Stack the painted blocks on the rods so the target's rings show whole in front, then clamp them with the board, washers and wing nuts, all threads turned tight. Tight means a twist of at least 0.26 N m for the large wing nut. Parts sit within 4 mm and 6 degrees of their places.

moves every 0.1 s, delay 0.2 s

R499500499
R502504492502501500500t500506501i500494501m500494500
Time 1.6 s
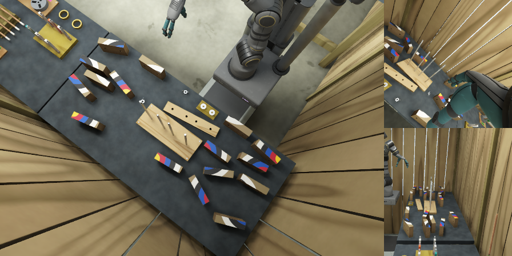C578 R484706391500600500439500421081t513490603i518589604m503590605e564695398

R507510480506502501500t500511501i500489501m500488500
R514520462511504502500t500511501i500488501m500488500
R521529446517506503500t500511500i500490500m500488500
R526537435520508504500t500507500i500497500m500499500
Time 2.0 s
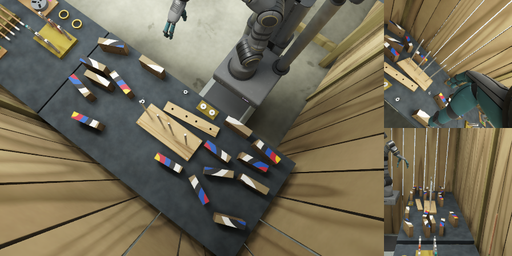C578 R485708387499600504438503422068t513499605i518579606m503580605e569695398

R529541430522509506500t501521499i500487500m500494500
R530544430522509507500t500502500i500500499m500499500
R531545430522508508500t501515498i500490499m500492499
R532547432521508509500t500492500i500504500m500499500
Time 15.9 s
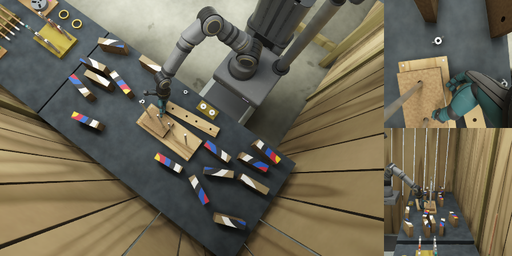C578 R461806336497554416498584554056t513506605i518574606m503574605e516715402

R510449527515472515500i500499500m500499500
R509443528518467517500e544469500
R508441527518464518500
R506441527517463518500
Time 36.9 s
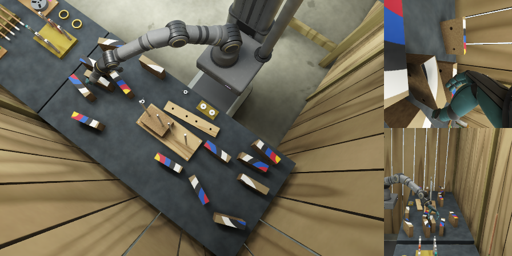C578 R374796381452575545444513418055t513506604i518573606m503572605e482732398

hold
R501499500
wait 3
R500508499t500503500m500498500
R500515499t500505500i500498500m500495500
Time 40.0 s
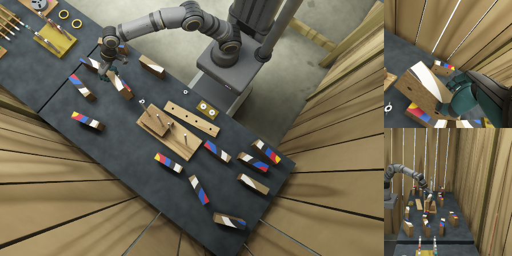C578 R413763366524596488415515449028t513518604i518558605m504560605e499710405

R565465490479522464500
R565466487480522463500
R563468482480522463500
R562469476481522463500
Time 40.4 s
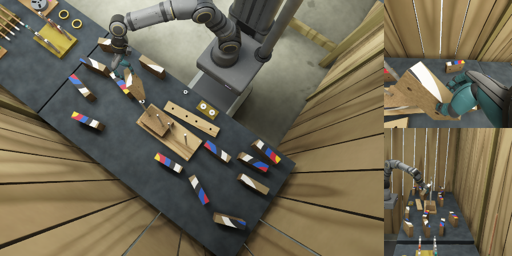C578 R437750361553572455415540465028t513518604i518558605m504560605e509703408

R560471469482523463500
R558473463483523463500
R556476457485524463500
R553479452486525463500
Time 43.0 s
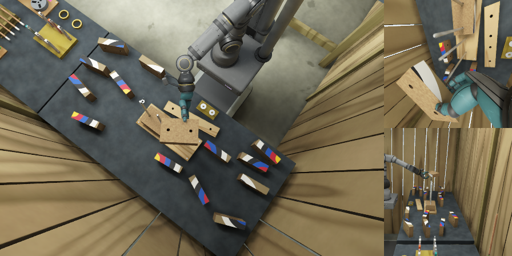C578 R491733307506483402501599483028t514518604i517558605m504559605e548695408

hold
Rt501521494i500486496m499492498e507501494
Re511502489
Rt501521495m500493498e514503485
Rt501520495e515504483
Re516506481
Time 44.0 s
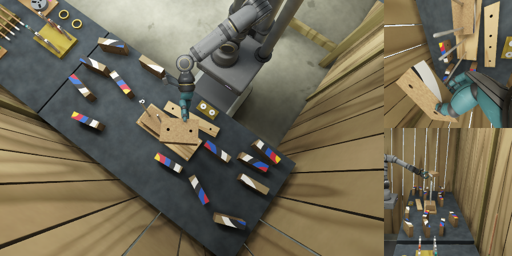C578 R491733307506483402501599483028t514518604i518558605m504559605e556698399

R501500500502513499500
R502500501502516499500
R503499501503518499500
R502499501503518499500
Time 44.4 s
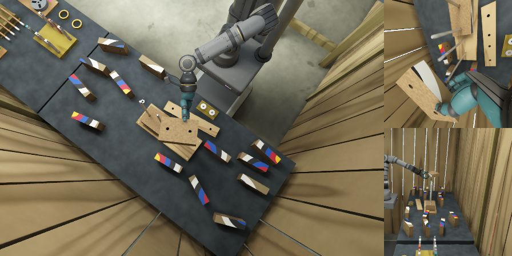C578 R492733307496485401500599485028t514518604i518558605m504559605e565702393

R503499500503518499500
R502499500503518499500e531521493
R503499500503518499500
R502499500503519499500
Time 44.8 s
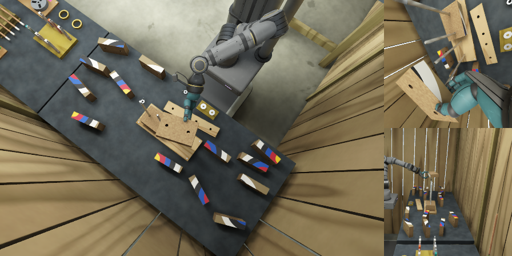C578 R492733307477488403499599488028t514518604i518558605m504559605e575708392

R502500500503519499500
R502499499503518499500
R502499499503516499500
R500499499502511499500
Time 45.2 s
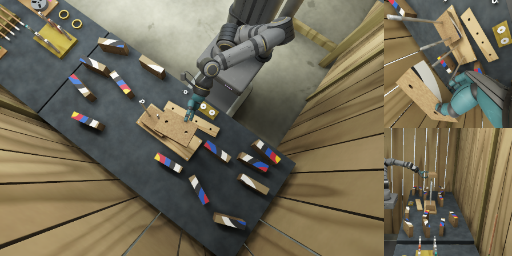C578 R492733308458492410498600492028t514518604i518558605m504559605e583715389

hold
hold
hold
hold
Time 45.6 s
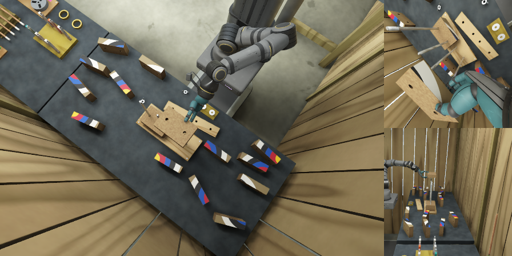C578 R492733308449494414498600494028t514518604i518558605m504559605e586719388

R500503501500499500500
R500506502500498499500
R500511502e501501501
R499514501
R499518501i499487497
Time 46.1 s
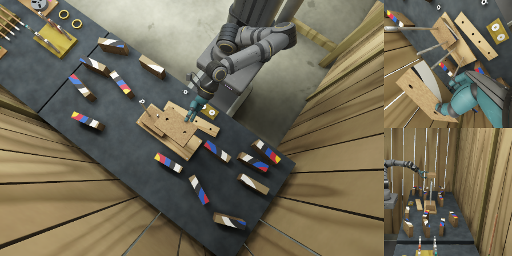C578 R493734308451494413499600494028t514518604i518558605m504559605e586718388

R499520500
R499523500
R499526500
R499534500e500501498
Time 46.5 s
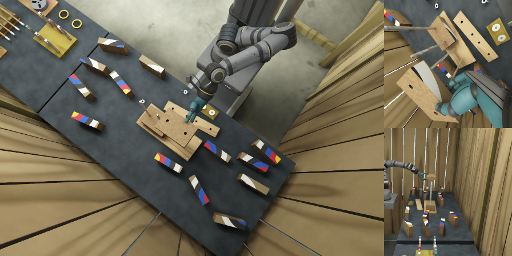C578 R493741308451494413499600494028t514518604i517558605m504559605e586719388

R500543500e500502496
R500554500501502500500e501505492
R500561500501504500500e502510487
R500565500501506500500e505518481
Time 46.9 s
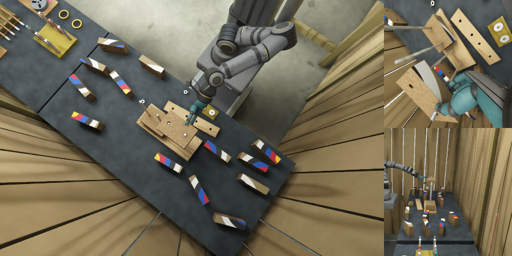C578 R493752308451494413499600494028t514518604i517558605m504559605e586719387

R501567500500506500500e508527477
R501567500500507500500e509538473
R501568500500507499500e512543474
R501568500501507499500e512550475
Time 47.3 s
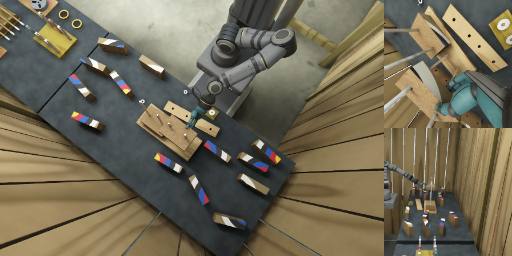C578 R493772308445494417498600494028t514517604i517558605m504559605e588726381

R501568500501506499500
R501565500501506499500
R501558500500506499500e505542487
R501541500e502527492
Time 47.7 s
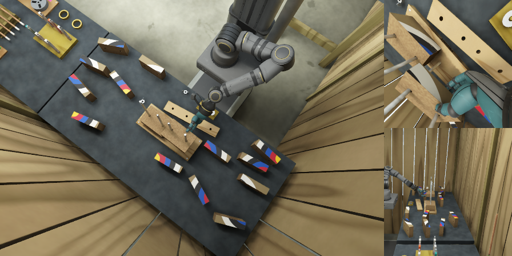C578 R493793308439494421498600495028t513517604i518558605m504559605e591742374

R501523500
hold
R500502500
hold
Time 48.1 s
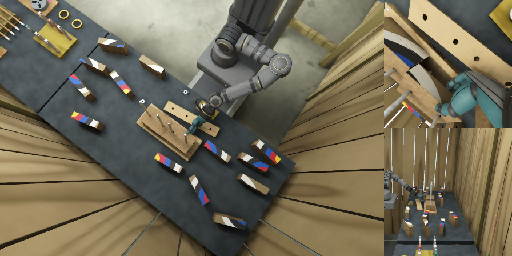C578 R493803308436495423498600495028t513517604i517558606m504559605e592749372

hold
R499504498508500493500t501515497i500491497m500495498
R497507497516500486500t500505499i500497499m500498499
R497507497522500481500t500499500i500501500m500501500
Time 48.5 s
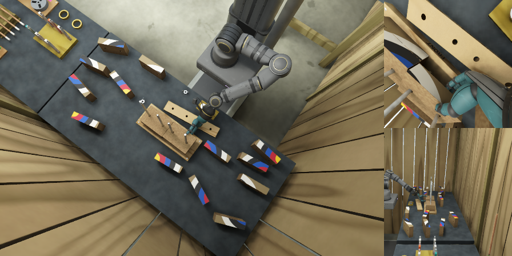C578 R493804308436499423501600498029t513517605i518558605m504559605e591748371

R497503497523499480500t500499500i500501500m500501500e428414493
R496499494523498481500t499498500i500502500m500503500e437437496
R495497493524498480500t499498500i500503500m500503500e455470492
R494496496521499483500t499495500i500507500m500506500e475493489
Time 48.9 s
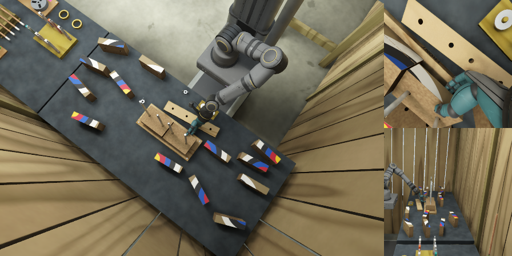C578 R493807307439527425519596519033t514515605i518560606m504560605e573723368

R496497502516500489500t500491500i500513499m500512500e490502492
R498498506t500492500m500514500
R501499506t500495500i500507500m500508500
R503500507
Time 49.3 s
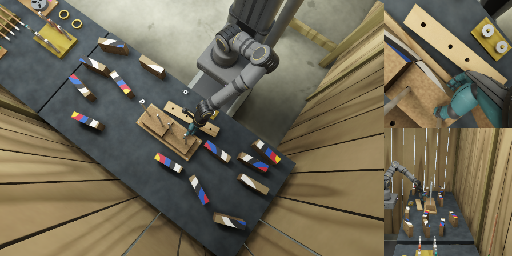C578 R492807306445549432533587537051t513508605i518571605m504571605e567721365

R505501509i500499500
R507496511501497501500i500499500m500503500
R509486511503491504500
R510474510506481507500m500499500
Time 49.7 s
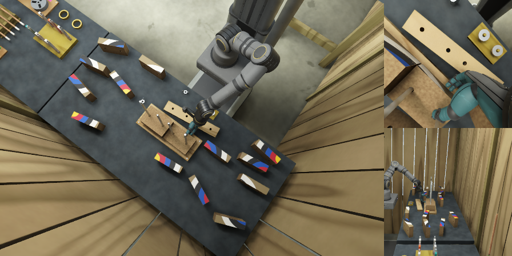C578 R494807309446550432532587538055t513506605i518573605m504574605e567720367

R510464507509472511500
R509459505511465514500
R508458502512461515500e502478530
R508459501512460516500e499479529
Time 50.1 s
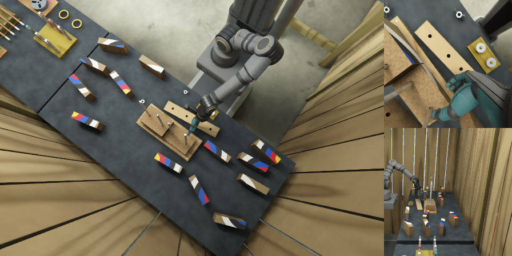C578 R498796311462551423509585552055t513506605i518573605m504573605e570715374

R508460501513460516500e498481528
R509461501513460517500e501485527
R510461501514460517500
R511461501513460517500
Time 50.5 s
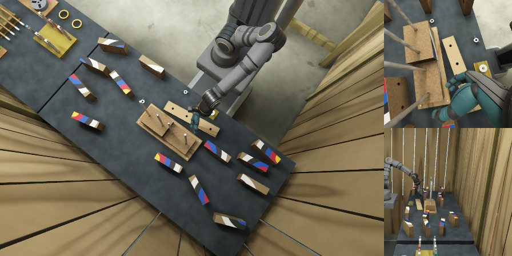C578 R502784311487558420470575559055t513506605i518573605m504573605e570709383

R512461501514460517500
R512462501513460517500
R512462501513460517500
R513462500513460517500
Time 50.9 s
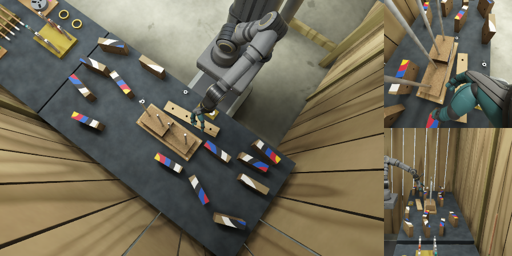C578 R506774312506567426438560550055t513506605i518573605m504573605e571705391

R514461500513460517500
R514461500513460517500
R515461501513460517500
R515461501512460518500
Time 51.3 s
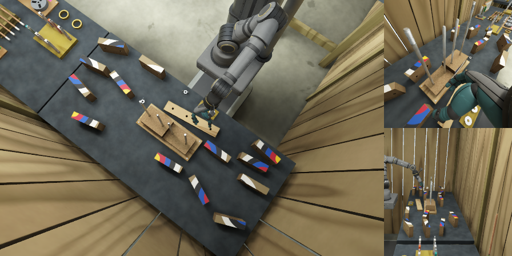C578 R511762312521579443412541524055t513506605i518573605m504573605e570703398

R515461501512460518500
R516462501512461518500
R516462502512461518500
R517462503512461518500
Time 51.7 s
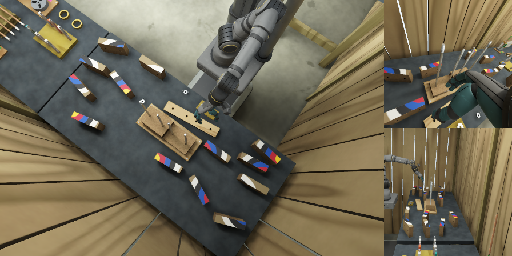C578 R516751313525590464403522488055t513506605i518573605m504573605e568701404

R518461504512460518500
R519462505511460519500
R519462505511460519500e494498513
R518466505510463517500
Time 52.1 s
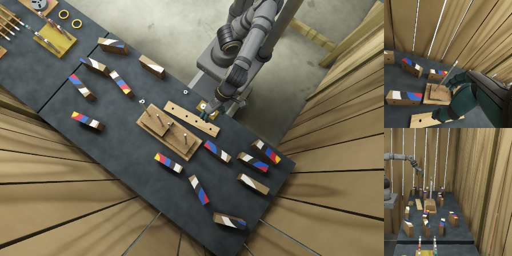C578 R522739315516598486414507450055t513506605i518573605m504573605e565699409

R515471505509469514500
R510479504506478510500
R505488502503487506500
hold
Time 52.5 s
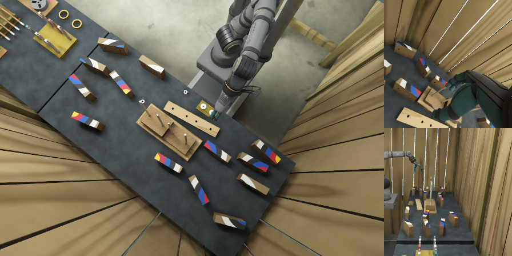C578 R527729317502600499436500423055t513506605i518573605m504573605e563699413

hold
hold
hold
B501503500
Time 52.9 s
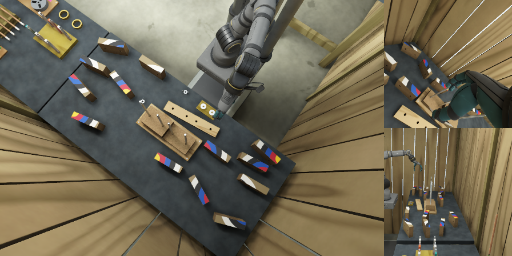C578 R527728317500600500440500420055t513506605i518573605m504573605e563699413

B505512500
B511526500
B517539501
R501501497501500500500 B521550501
B524557501
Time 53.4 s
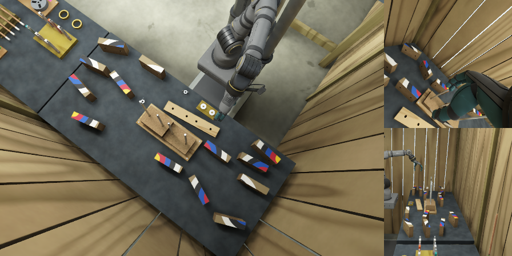C578 R530728312500600499440500420055t513506605i518573605m504573605e568699405

B526561500
B526561501
B524557501
B521550501
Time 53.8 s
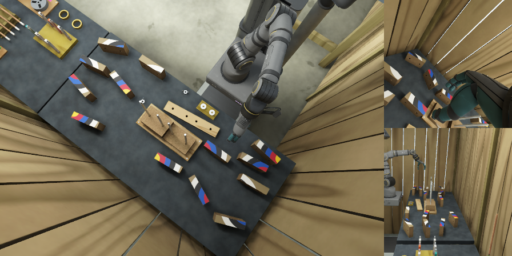C578 R545728287500600500440500420055t513506605i518573605m504573605e580699383

R498499501 B517539500
B512527500
B505513500
hold
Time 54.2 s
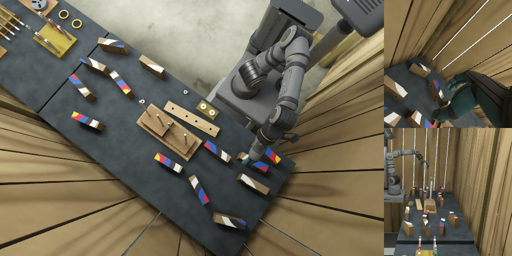C578 R554728272500600500440500420055t513506605i518573605m504573605e590699368

hold
hold
hold
hold
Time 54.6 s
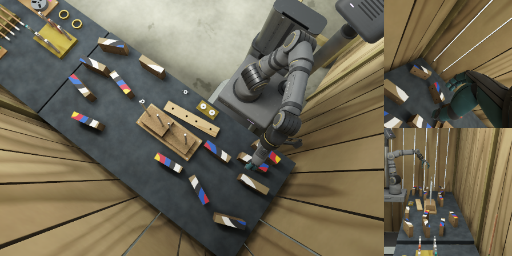C578 R555728271500600500440500420055t513506605i518573605m504573605e590699367

hold
R497510489501499504500
R495521477503499510500
R493537463504498516500
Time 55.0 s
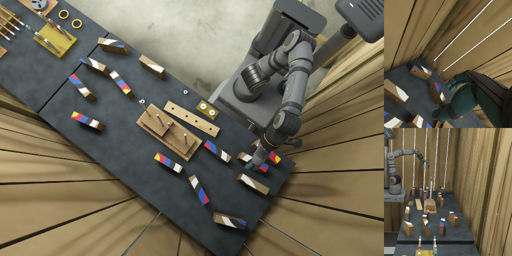C578 R555728271499600500441500420055t513506605i518573605m504573605e590699367

R492546454504496521500e494500464
R491552449503494523500e505507455
R490554446503493523500
R488558442505492522500
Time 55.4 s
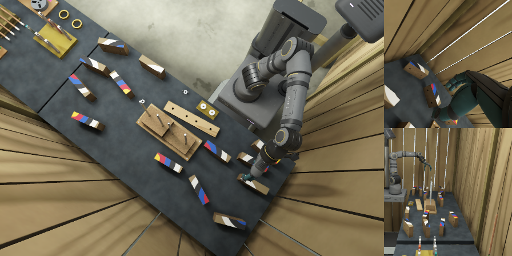C578 R552741259480598505444492418055t513506605i518573605m504573605e588698357

R486563439507491520500
R484567436509491518500
R482568435510490516500
R481567435511490513500
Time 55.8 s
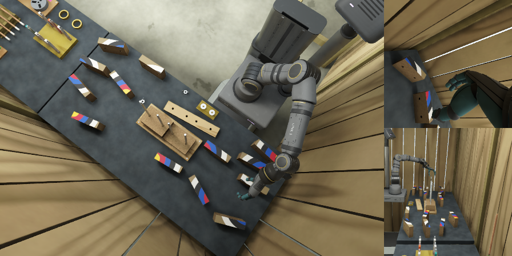C578 R547760238456589509455486412055t513506605i518573605m504573605e596708337

R480567435512489512500
R479567436513488510500
R479567439513488509500
R482561450510489506500
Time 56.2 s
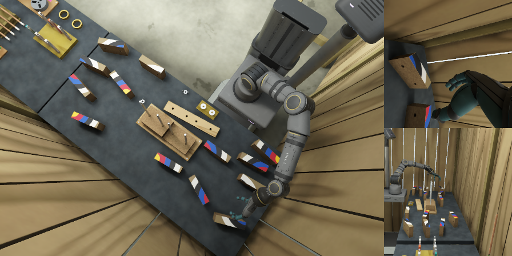C578 R541780218443581514466493406055t513506605i518573605m504573605e594726315

R486553464507492504500
R492537480504495502500
hold
hold
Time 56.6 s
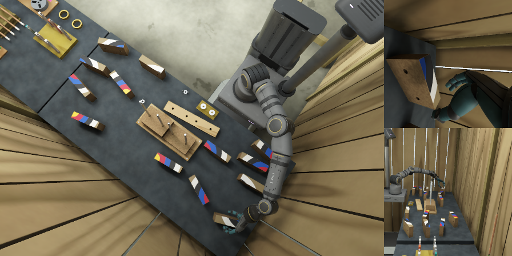C578 R537795207438577516474500403055t513506605i518573605m504573605e583745302

hold
R499500500
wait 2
R500506500t500502500i500498500m500498500
R500513500500499499500t500505500i500495500m500495500
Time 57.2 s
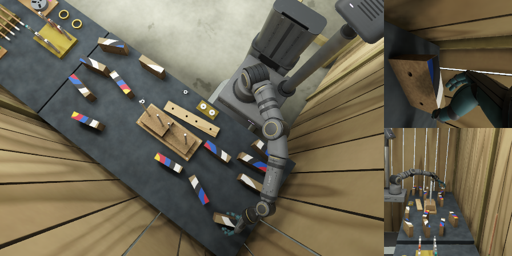C578 R537796206438576516475500403055t513506605i518573605m504573605e582747302

R500518500i500495500
R499517500t500504500i500495500m500495500
R499511500500500500500t500504500i500495500m500495500
Rt500504500i500495500m500495500
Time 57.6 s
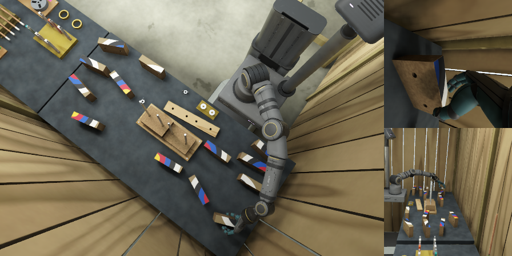C578 R537801206438577516476500403045t513510605i518567605m504568605e582749301

Rt500504500i500495500m500495500
R499500501t500504500i500495500m500495500
Rt500504500i500495500m500495500
Rt500504500i500495500m500495500
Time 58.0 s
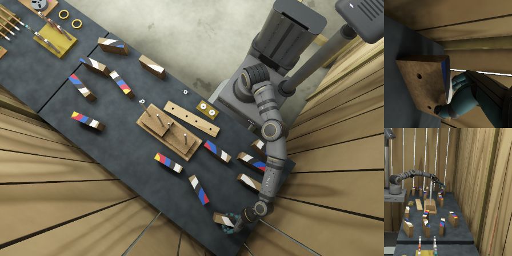C578 R537802206438577516475500403035t513514605i518562605m504562605e582750301

Rt500504500i500495500m500495500
R500498501i500498500m500499500
R499490503501499502500t500512498i500494498m500498499
R497478506502496505500t501520495i500489497m500496498
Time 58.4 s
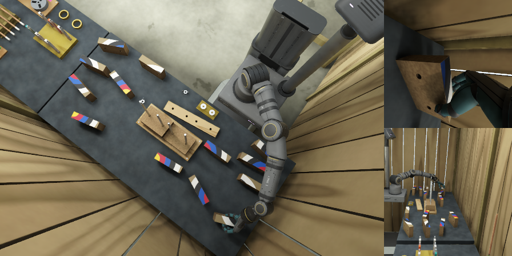C578 R537802206438577516475500403031t513515605i518559606m504559605e582750301

R492460516504489513500t501522494i500487496m500494498
R487445526506482520500t502522494i499485496m500492498
R482439536509475527500
R478440542511472531500
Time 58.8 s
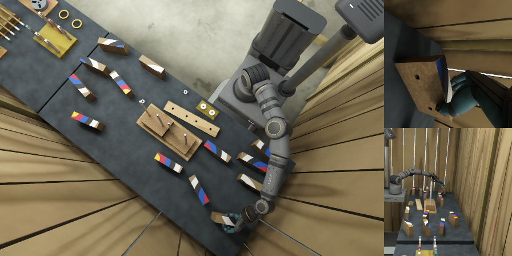C578 R535793209429569512484501401028t513518604i518559605m504559605e588742305

R476445545513470533500
R474448546514470533500
R473450547515470532500
R471450548516471532500
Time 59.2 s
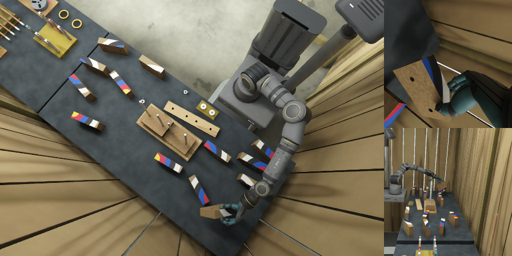C578 R528774221409541493513512402028t514518605i517558605m503558605e599727318

R470451550517471531500
R470450552517471531500
R469449555518471531500t500522494
R469448557519470530500e486464542
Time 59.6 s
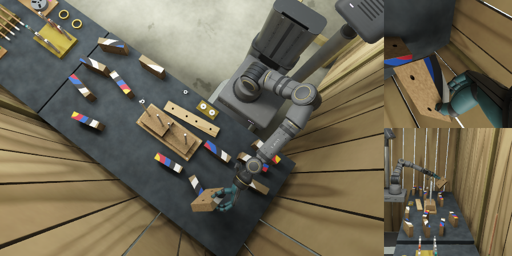C578 R519757235406512467535537414028t514518605i517558605m503558605e602717330

R468448560519470530500
R468449563519470530500
R469452567519470530500e487482527
R470455569518470530500e487488518
